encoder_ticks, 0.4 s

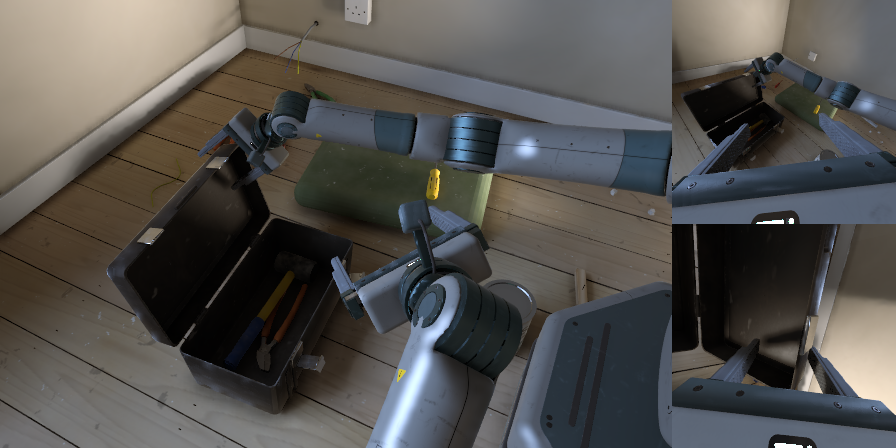R joints 73 8 -49 36 -145 53 -71, 998 -168 269, 71 5 -70, 69 6 72, 90. L joints 76 54 -46 143 76 -67 -121, 501 98 517, 53 -68 -50, -63 -71 31, 128. Torso joints 22. Camera 337 553 1023, 33 -63 -70, -89 -45 -1
2880,2136,1491,2458,401,2647,1238,90,2912,2664,1521,3678,2912,1287,666,128,22

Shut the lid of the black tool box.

2812,2260,1458,2788,375,2790,1385,72,2909,2665,1520,3679,2909,1289,665,128,24
